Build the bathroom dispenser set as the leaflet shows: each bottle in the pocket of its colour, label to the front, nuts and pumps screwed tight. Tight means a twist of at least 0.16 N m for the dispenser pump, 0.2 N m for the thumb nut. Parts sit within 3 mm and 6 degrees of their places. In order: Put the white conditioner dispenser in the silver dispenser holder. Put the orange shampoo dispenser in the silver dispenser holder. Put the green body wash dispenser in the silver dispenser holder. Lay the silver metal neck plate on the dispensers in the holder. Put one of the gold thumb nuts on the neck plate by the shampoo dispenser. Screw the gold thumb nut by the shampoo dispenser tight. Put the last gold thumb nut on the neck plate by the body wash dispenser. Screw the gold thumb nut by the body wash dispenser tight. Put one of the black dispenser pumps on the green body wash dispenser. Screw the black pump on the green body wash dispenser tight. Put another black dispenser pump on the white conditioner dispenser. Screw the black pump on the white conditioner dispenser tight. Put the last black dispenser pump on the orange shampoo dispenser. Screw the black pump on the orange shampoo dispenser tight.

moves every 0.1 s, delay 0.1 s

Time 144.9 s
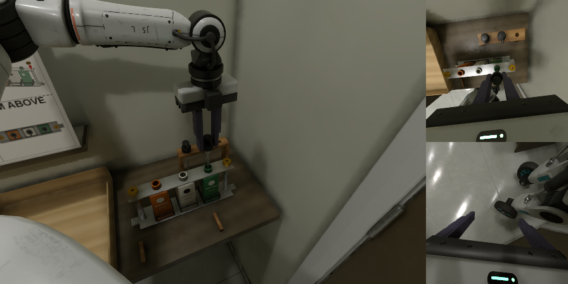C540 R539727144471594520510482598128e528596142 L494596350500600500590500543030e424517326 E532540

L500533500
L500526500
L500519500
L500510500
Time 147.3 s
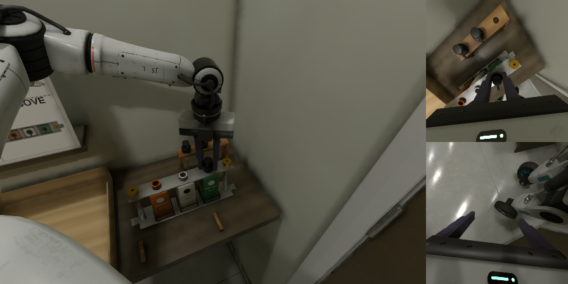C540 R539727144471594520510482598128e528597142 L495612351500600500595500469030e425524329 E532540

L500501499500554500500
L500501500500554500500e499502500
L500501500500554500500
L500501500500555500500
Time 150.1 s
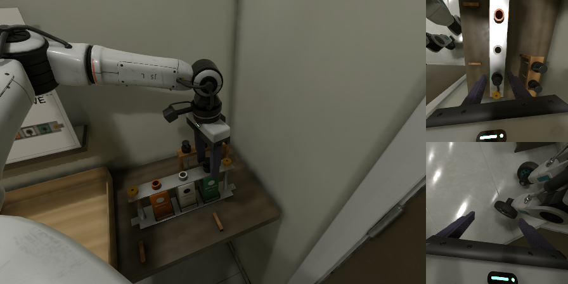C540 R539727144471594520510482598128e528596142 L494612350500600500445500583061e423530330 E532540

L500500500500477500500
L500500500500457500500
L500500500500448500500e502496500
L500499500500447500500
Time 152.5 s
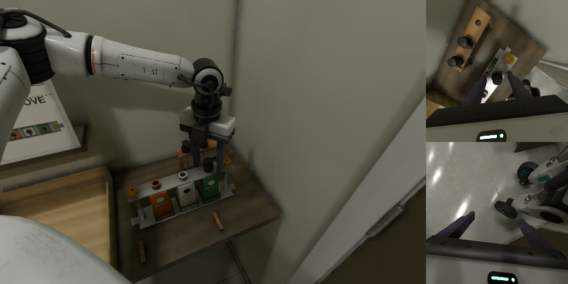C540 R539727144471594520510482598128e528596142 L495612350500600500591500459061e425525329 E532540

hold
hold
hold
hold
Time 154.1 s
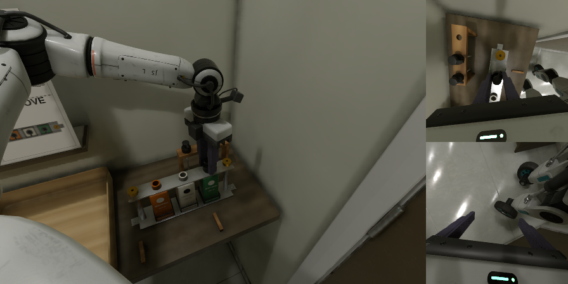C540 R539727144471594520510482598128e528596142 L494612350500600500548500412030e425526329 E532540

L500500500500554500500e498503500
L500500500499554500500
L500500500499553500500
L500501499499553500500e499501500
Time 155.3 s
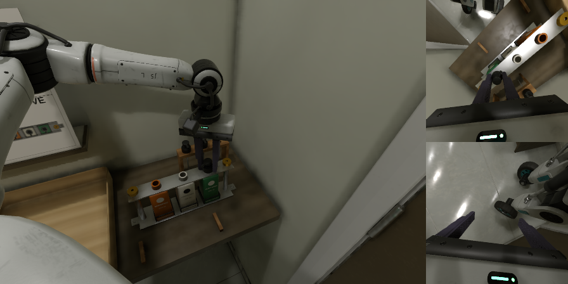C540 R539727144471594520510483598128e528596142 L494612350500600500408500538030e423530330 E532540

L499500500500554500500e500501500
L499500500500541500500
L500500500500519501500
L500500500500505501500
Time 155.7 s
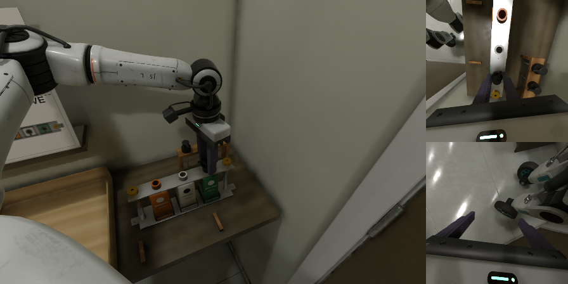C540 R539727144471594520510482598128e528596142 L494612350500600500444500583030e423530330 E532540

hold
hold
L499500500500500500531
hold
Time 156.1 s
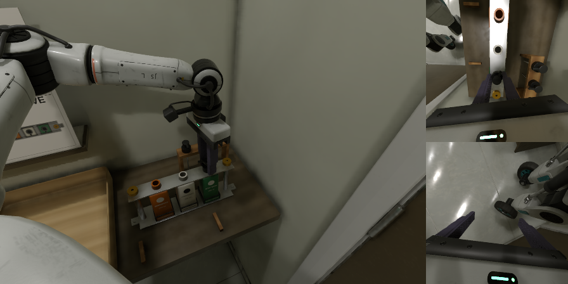C540 R539727144471594520510482598128e527596142 L494612350500600500445500583030e423530330 E532540

hold
hold
hold
hold
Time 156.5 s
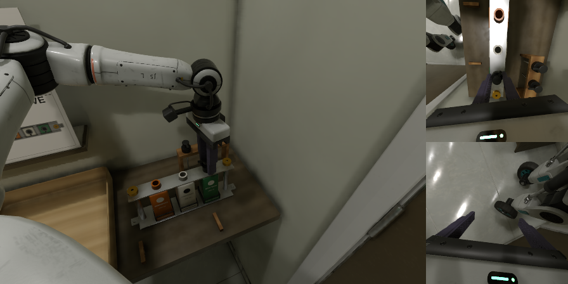C540 R539727144471594520510482598128e527596142 L494612350501600500445500583030e423530330 E532540

hold
hold
hold
hold
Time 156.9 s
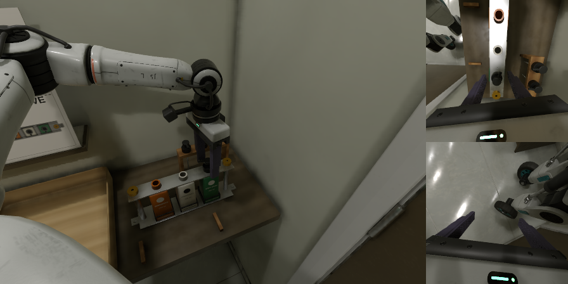C540 R539727144471594520510482598128e528596142 L494612350500600500445500583061e423530330 E532540

L500500500500488500500
L500500500500467500500
L500500500500453500500
L500500500500448500500e502496500
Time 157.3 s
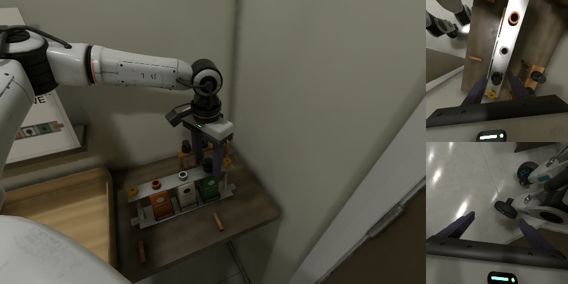C540 R539727144471594520510482598128e528596142 L494612350500600500415500553061e423530330 E532540

L500500500500448500500
L501500500500448500500
L500500499500448500500
L500500500500448500500e500494499
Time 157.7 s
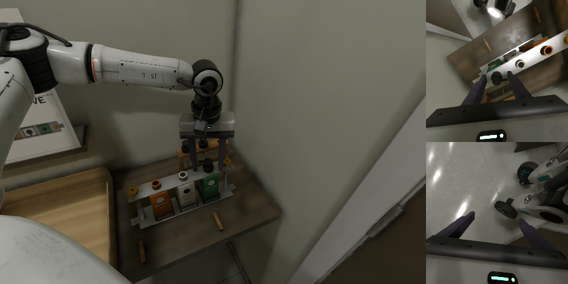C540 R539727144471594520510482598128e528596142 L494612350500600500403500475061e424530330 E532540

L500500500500448500500
L500500500500448500500
L500500500500448499500
L500500500500448499500
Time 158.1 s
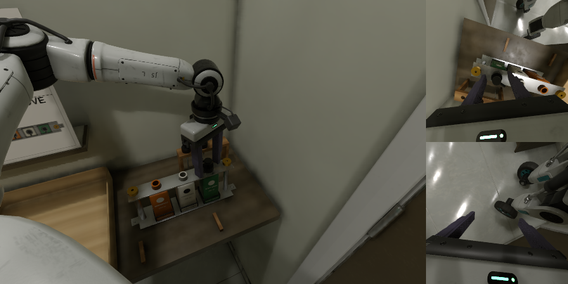C540 R539727144471594520510482598128e528596142 L494612350500600500450500413061e424528329 E532540

L500500500500448500500e500495499
L500500500500448500500
L500499500500448500500
L499500500500449500500
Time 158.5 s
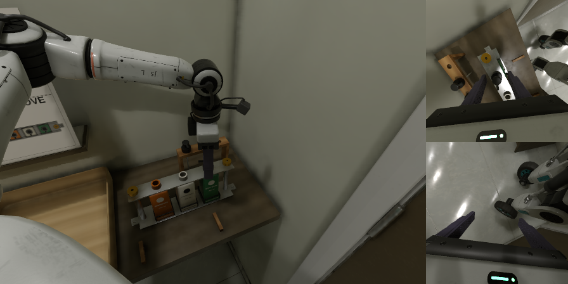C540 R539727144471594520510482598128e528596142 L494612350500600500527500404061e424527329 E532540

L500500500500449500500e501494499
L500500500500448500500
L501500500500448500500
L500501500500448500500
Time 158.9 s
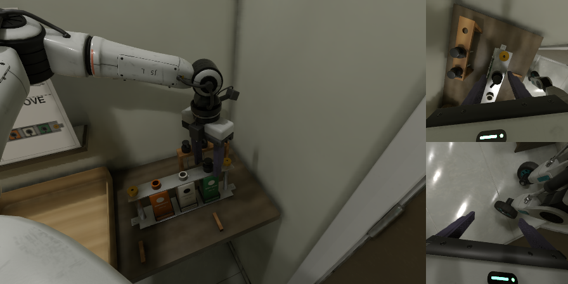C540 R539727144471594520510482598128e528596142 L494612350500600500588500452061e425525329 E532540

L500500500500448500500e500495499
L500499500500448500500
L500500500500448500500
L500500500500448500500
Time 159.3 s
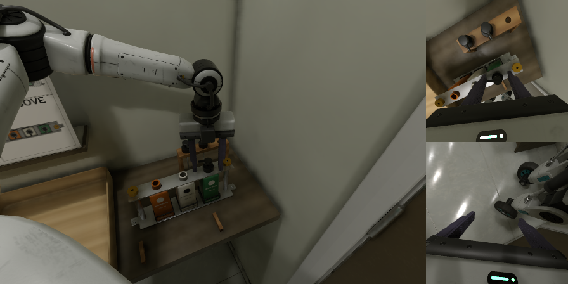C540 R539727144471594520510482598128e528596142 L494612350500600500595500530061e425524329 E532540

L500500500500448500500e502494499
L500500500500448500500
L500500500500449500500
L500500500500449500500e503494499
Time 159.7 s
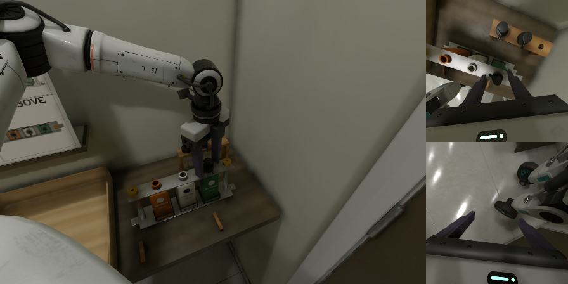C540 R539727144471594520510482598128e528596142 L494612350500600500546500589061e426522329 E532540

L500500500500460500500
L500500500500481500500
hold
hold
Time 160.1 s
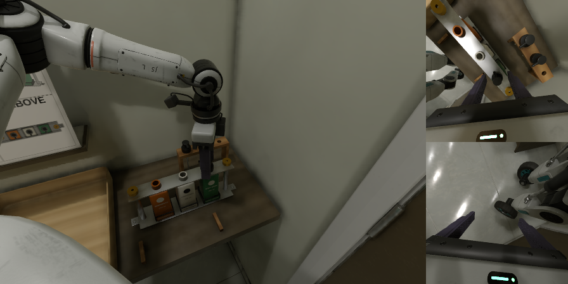C540 R539727144471594520510482598128e528596142 L494612350500600500511500599061e426520328 E532540

L500500500500500500460
L500500500500500500460
L500500500500500500460
L500500500500500500460
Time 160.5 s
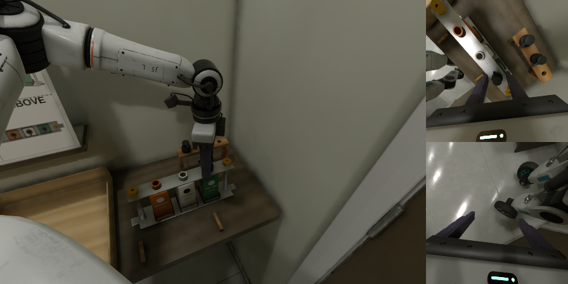C540 R539727144471594520510482598128e528596142 L494612350500600500510500599030e426520328 E532540

L500500500500500500470
hold
L500500500500504500500
L500500500500522500500
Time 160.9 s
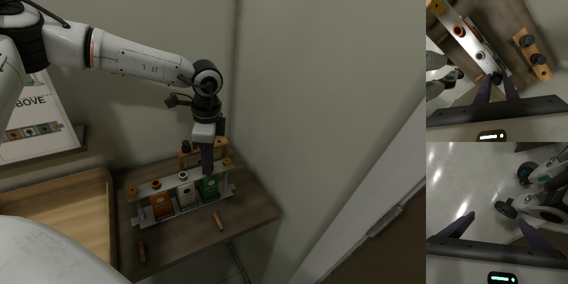C540 R539727144471594520510482598128e528596142 L494612350500600500513500599030e426520328 E532540

L500500499500542500500
L500500499500550500500
L500500500500551500500e500503501
L500500500499551500500
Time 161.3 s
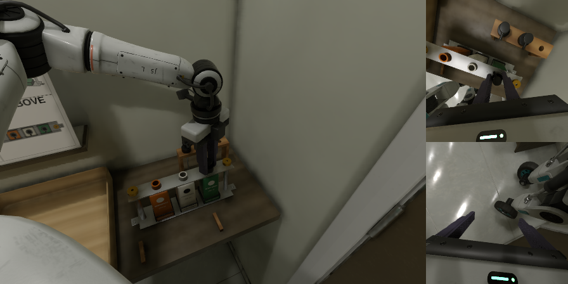C540 R539727144471594520510482598128e528596142 L494612350500600501574499567030e426522329 E532540

L500500499500552500500
L500500499500552500500
L500500499500552501500
L500500499500551500500e499502500
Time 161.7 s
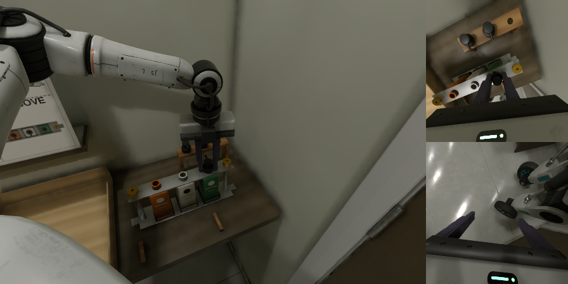C540 R539727144471594520510482598128e528597142 L494613350500600501600500494030e425525329 E532540

L499500499499551500500
L499500499500552500500
L499500499500552500500
L499500500500552501500e500500500
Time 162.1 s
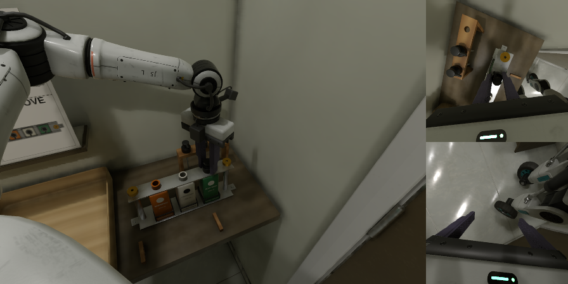C540 R539727144471594520510483598128e528596142 L494613350500600500566500425030e424526329 E532540

L499500500500551501500
L499500500500551500500
L499500500500552500500
L499500500500552501500
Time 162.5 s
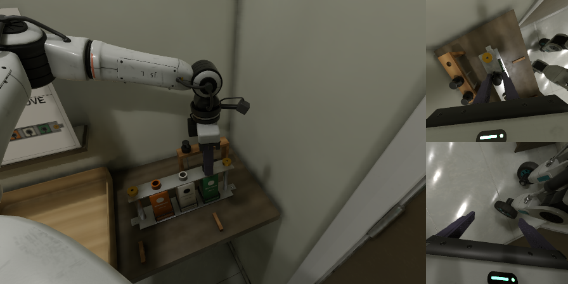C540 R539727144471594520510482598128e528596142 L494613350501600500493500400030e424528329 E532540

L500500500500552501500e500500500
L500500500500551500500
L500500500500551500500
L500500500500552500500
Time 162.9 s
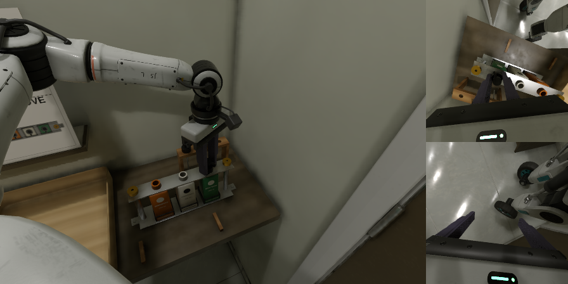C540 R539727144471594520510482598128e528596142 L494613350500600500425500434030e424529329 E532540

L500500500500552500500e499501500
L500500500500552500500
L500500500500549501500
L500500500500531501500
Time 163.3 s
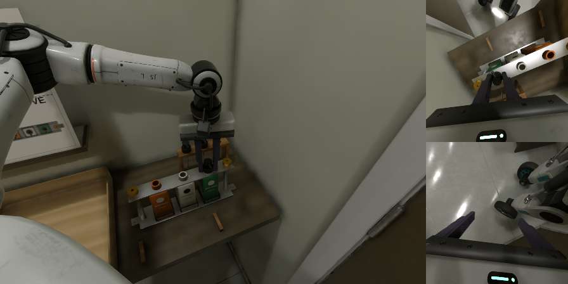C540 R539727144471594520510482598128e528596142 L494613350500600500400500505030e423530330 E532540

L500500500500511500500
L500500500500503500500
hold
hold
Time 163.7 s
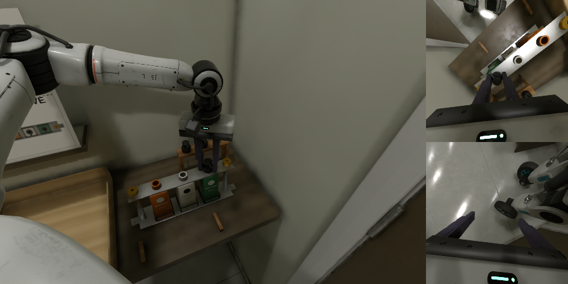C540 R539727144471594520510482598128e528596142 L494613350500600500401500514030e424530330 E532540

L500500499500501500518
hold
hold
L500500500
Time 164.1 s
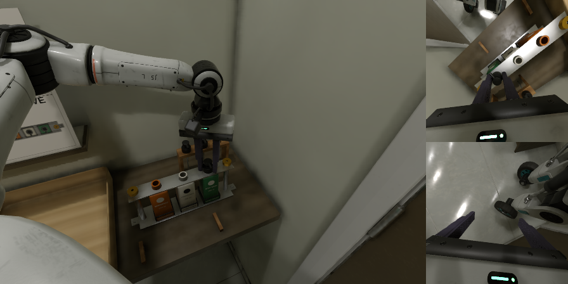C540 R539727144471594520510482598128e528596142 L494613350500600500401500514031e424530330 E532540

hold
L500500500500500500500
L500499500500499500500
L500490500500496500500
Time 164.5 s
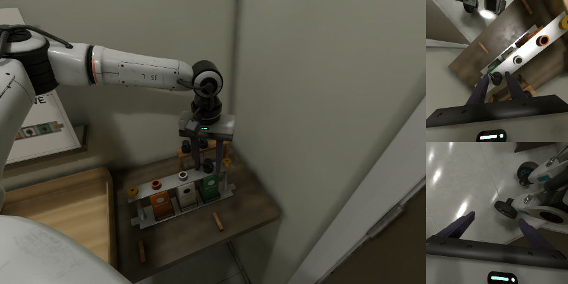C540 R539727144471594520510482598128e528596142 L494613350500600500401500514048e424530330 E532540

L500480501500491500500
L499474502500476500500e498487497
L499473504500460500500e500485497
L499477507500452500500e500487497
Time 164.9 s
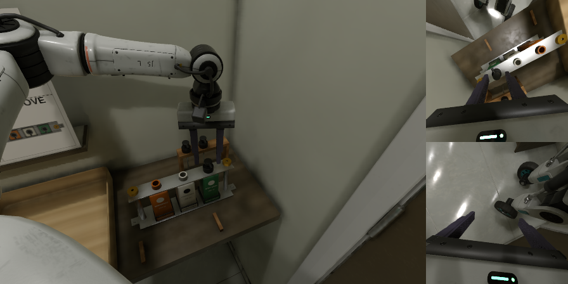C540 R539727144471594520510482598128e528596142 L494602351500600500402500478048e423525329 E532540

L499481509500450500500
L498486512500450500500
L498490514500450500500
L498494516500450500500e505494500
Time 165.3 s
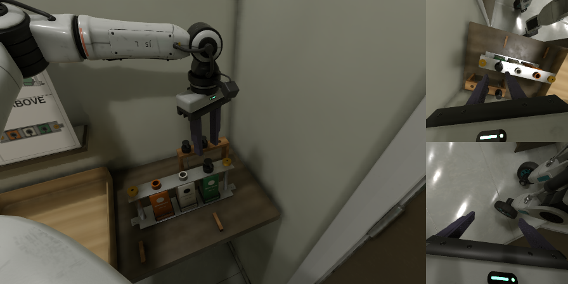C540 R539727144471594520510482598128e528596142 L493596356500600500445500416048e424522328 E532540

L497497516500450500500e505494500
L497499516500450500500e505496500
L498501516500450500500
L498503516500451500500
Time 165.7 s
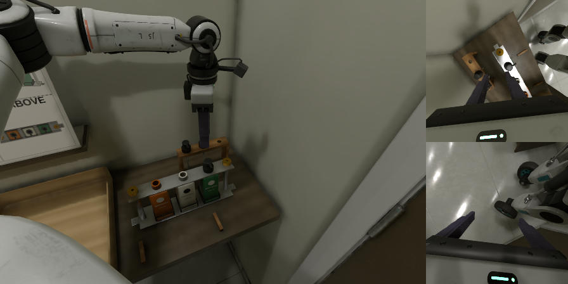C540 R539727144471594520510482598128e528596142 L492595363500600500519500402048e426520328 E532540

L498505516500451500500
L498506516501450500500
L497506516501450500500e506498501
L497508516500450500500e508497501
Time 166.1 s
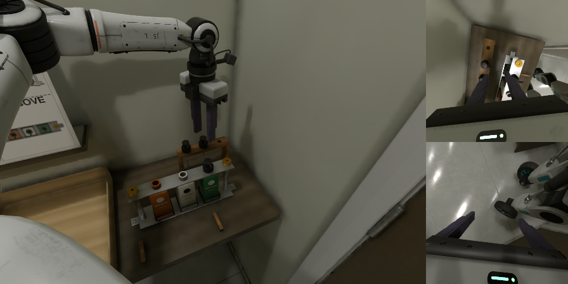C540 R539727144471594520510482598128e528596142 L491597370500600500582500443048e429520329 E532540

L498509517500450500500
L497512518500451500500
L497514518501453500500
L498516514501461500500
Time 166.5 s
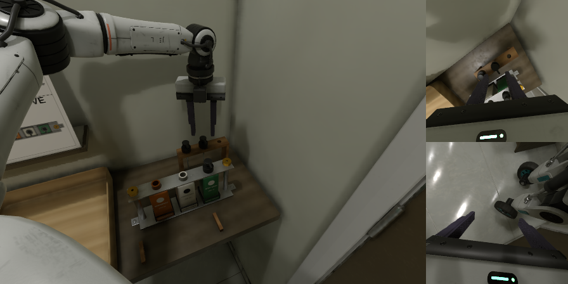C540 R539727144471594520510482598128e528596142 L490602378500600500599500514048e433522330 E532540

L499515510500471500500
L500509506500484500500
hold
hold
